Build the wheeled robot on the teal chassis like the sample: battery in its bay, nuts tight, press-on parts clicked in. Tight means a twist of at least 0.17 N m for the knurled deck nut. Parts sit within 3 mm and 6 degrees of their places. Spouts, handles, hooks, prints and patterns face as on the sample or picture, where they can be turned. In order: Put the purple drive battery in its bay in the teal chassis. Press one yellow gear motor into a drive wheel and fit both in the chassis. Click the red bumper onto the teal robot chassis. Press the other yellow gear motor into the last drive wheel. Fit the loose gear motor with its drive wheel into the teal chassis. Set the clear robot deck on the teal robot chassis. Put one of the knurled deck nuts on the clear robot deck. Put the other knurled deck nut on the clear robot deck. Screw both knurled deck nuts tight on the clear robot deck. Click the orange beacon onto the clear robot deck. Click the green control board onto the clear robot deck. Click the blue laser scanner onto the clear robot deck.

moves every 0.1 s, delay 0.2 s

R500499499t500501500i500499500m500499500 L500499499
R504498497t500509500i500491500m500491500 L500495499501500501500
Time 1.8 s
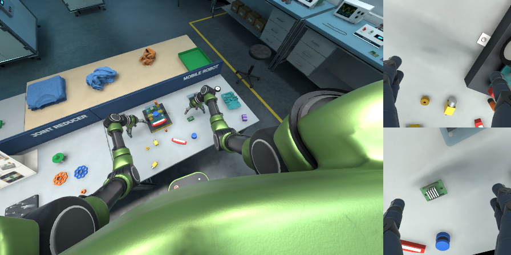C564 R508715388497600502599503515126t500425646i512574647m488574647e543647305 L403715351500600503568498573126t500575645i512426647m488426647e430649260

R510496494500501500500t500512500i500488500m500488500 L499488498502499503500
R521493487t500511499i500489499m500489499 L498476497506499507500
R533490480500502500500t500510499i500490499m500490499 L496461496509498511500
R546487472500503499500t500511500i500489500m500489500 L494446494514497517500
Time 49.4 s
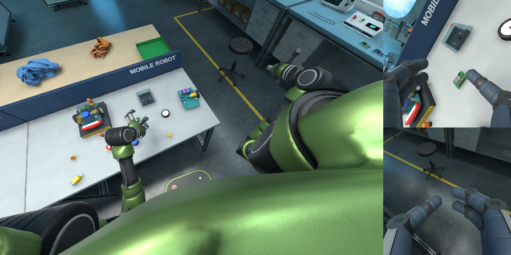C564 R606612383535557574590500457014t500484646i512515647m488514647e571649294 L423657338466550580570570486056t500538645i512464647m488464647e448656221

L458517466491452467500
L459517467491452467500
L459517468491452467500
L459516469492452468500
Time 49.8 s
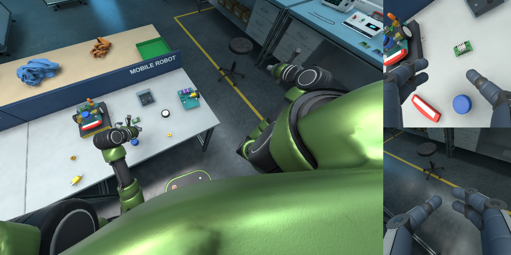C564 R606612383535557574590500457014t500484646i512515647m488514647e571649294 L410663327454572552589540523056t500538645i512464647m488464647e448656223

L460515469492452468500
L460516469492453468500
L461516470492453468500
L464518473493457470500
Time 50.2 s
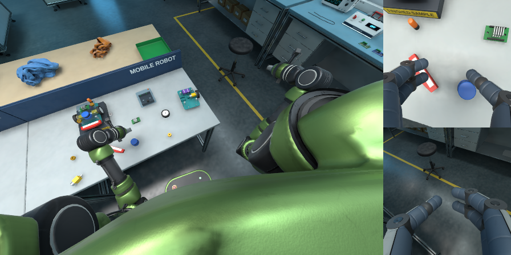C564 R606612383535557574590500457014t500484646i512515647m488514647e571649293 L397669316464591522574514565056t500538645i512464647m488464647e446656229

L468520476493462473500
L476523481495470479500
L483523486496479485500
L490521491498487492500
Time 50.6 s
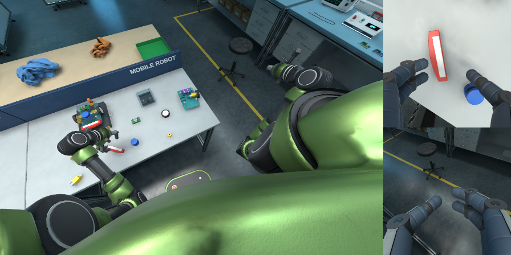C564 R606612383535557574590500457014t500484646i512515647m488514647e571649293 L387675308490599504539501592056t500538645i512464647m488464647e440656234

L495516495499494496500
L498510498
R500499499
hold
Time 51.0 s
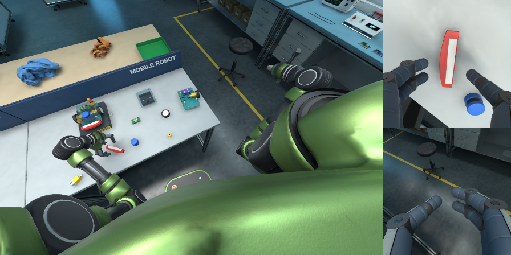C564 R606612383535557574590500457014t500484646i512515647m488514647e571649293 L384682305500600500525500597056t500538645i512464647m488464647e440656234

hold
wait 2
L501504499t500496500i500504500m500504500
L501509499t500495500i500505500m500505500
L501515499t500495500i500505500m500505500
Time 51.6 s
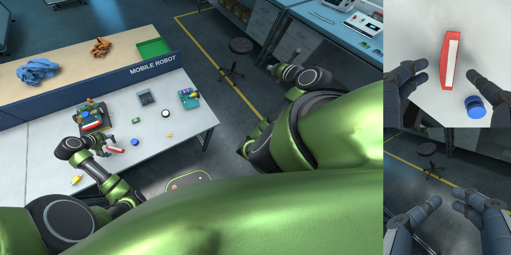C564 R606612383535557574590500457014t500484646i512515647m488514647e571649294 L383682305500600500525500597056t500538645i512464647m488464647e440656234

L501517499t500495500i500505500m500505500
L500517499500500501500t500495500i500505500m500505500
L500514499t500495500i500505500m500505500
L500510499t500495500i500506500m500505500
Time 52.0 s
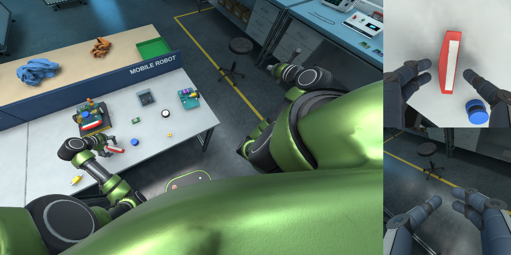C564 R606612383535557574590500457014t500484646i512515647m488514647e571649294 L384687305500600500525500597044t500531645i512470647m488470647e442656233

L500506499t500495500i500506500m500505500
Lt500495500i500506500m500505500
Lt500495500i500506500m500505500
Lt500495500i500506500m500505500
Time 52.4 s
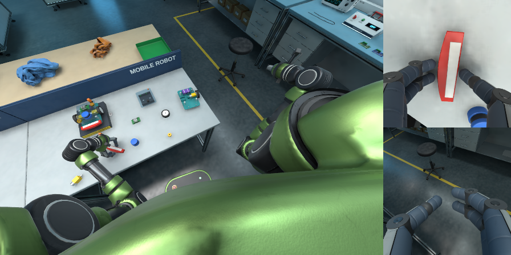C564 R606612383535557574590500457014t500484646i512515647m488514647e571649294 L384690305500600500525500597032t500525645i512477647m488476647e442656232

Lt500501500i500501500m500505500
Lt500497499i500503499m500502499
Lt500490497i500507497m500506498
Lt500484494i500511496m500509496
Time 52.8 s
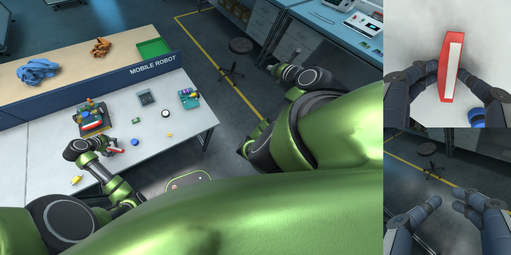C564 R606612383535557574590500457014t500484646i512515647m488514647e571649294 L384690305499600500525500597027t500524646i512480647m488480647e442656232

Lt500484494i500512496m500510496
Lm500511497
L500495499i500513496m500512496
L500489499
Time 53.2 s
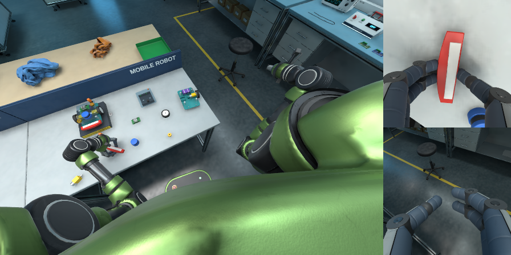C564 R606612383535557574590500457014t500484646i512515647m488514647e571649294 L384690305499600500525500597024t500521645i512480647m488480646e442656232

L501477500502501503500
L504466501504504507500
L510456504507510514500
L517451507509517520500
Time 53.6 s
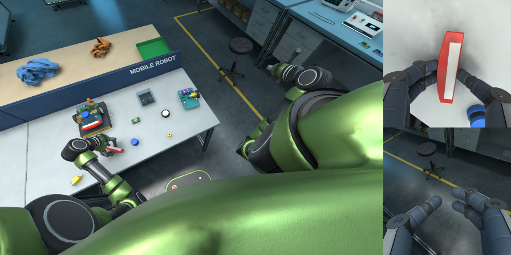C564 R606612383535557574590500457014t500484646i512515647m488514647e571649294 L384686305498600501526499597024t500521645i512480647m488480646e442656232

L525455511509527527500
L532463515508535531500
L537474518506541534500
L540482520504544534500
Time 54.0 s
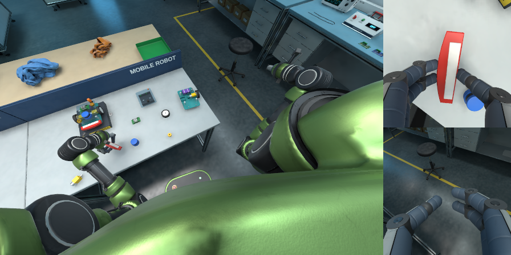C564 R606612383535557574590500457014t500484646i512515647m488514647e571649294 L389672308477596512545500589024t500521645i512480647m488480646e447656227

L541489522502546534500
L541493523502547534500
L542496523502548534500
L542498523502549534500
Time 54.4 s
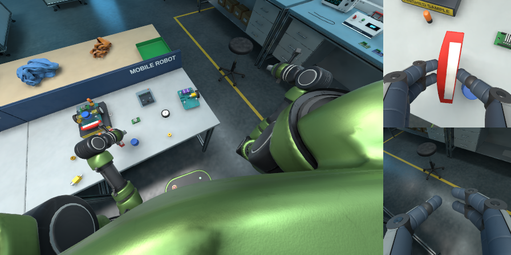C564 R606612383535557574590500457014t500484646i512515647m488514647e571649294 L401666316453582533578521559024t500521645i512480647m488480646e451655219

L543499523502549534500
L543500524502548534500
L543501524502548534500
L543501525502548534500
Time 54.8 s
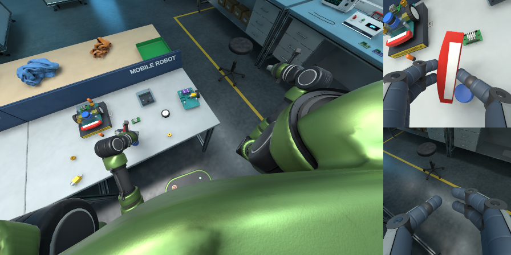C564 R606612383535557574590500457014t500484646i512515647m488514647e571649294 L414665324451562561584553515024t500521645i512480647m488480646e451654211

L543501525502548534500
L543501525503548534500
L543501526503548535500
L543502527504548535500
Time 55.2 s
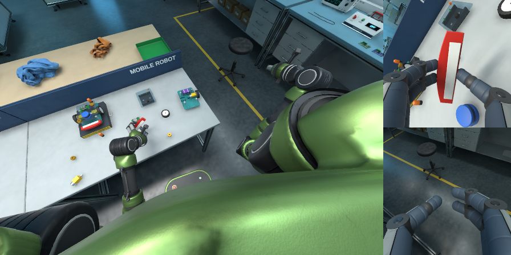C564 R606612383535557574590500457014t500484646i512515647m488514647e571649294 L428665333469545584556580478024t500521645i512480647m488480646e449654210

L543502527504548535500
L543503527504547535500
L543503528503547536500
L543502528503547536500
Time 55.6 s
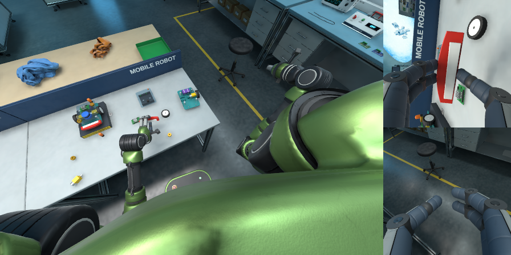C564 R606612383535557574590500457014t500484646i512515647m488514647e571649294 L442665343501535594505593465024t500521645i512480647m488480646e447655216

L543502529503546537500
L543502528503546537500
L543502529503546537500
L542502529502546537500
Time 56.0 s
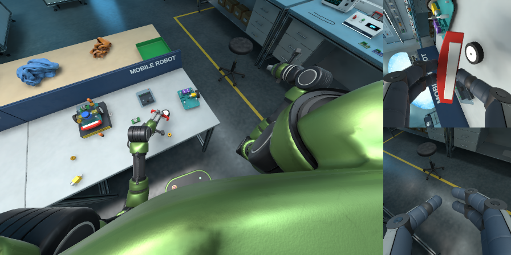C564 R606612383535557574590500457014t500484646i512515647m488514647e571649294 L457666352533539586453586479024t500521645i512480647m488480646e446656228

L542502529501546538500
L543503528500545538500
L543503528499545538500
L543503528498545538500
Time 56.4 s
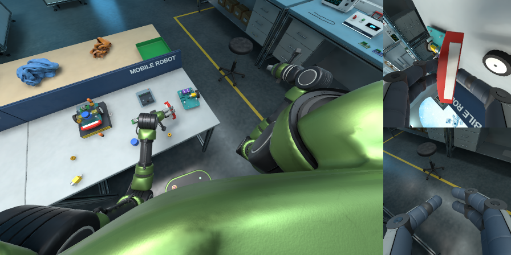C564 R606612383535557574590500457014t500484646i512515647m488514647e571649293 L471668362552556564420558514024t500521645i512480647m488480646e448655245

L542503528497545538500
L542503527495544538500
L542505526492543538500
L541506525489542538500
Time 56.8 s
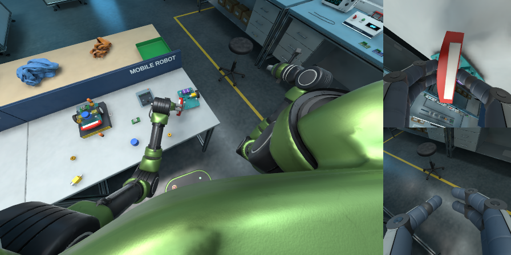C564 R606612383535557574590500457014t500484646i512515647m488514647e571649293 L485670370548580536419525554024t500521645i512480647m488480646e454649264

L537510523488539536500
L533513520488534532500t500487496
L525518515490526525500
L518520509492519518500
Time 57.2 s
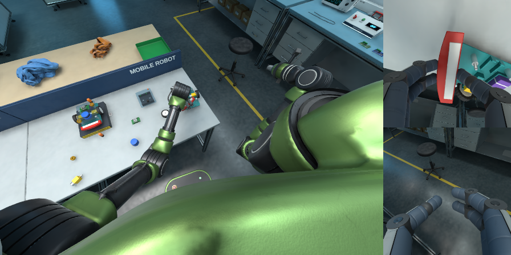C564 R606612383535557574590500457014t500484646i512515647m488514647e571649293 L497673378522597508446505584024t500521645i512480647m488480646e466637281

L509519504
L504515501498506505500
L501509500
hold
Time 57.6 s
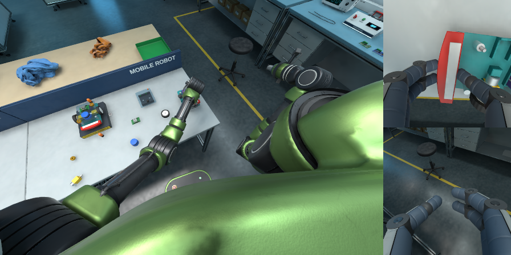C564 R605612383535557574590500457014t500484646i512515647m488514647e571649293 L502680381503600497463504593024t500521645i512480647m488480646e472630288

hold
hold
hold
L499500499
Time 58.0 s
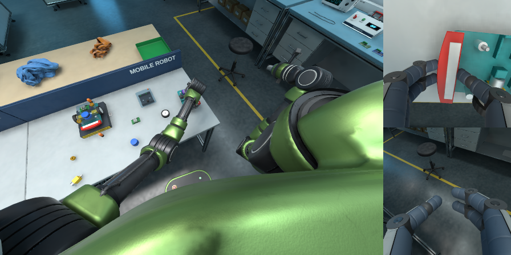C564 R606612383535557574590500457014t500484646i512515647m488514647e571649293 L503682382502600497464504593024t500521645i512480647m488480646e472630288

L499501499499499499500
L499503500
L499504501498499499500
L499505501
L499505500498500500500
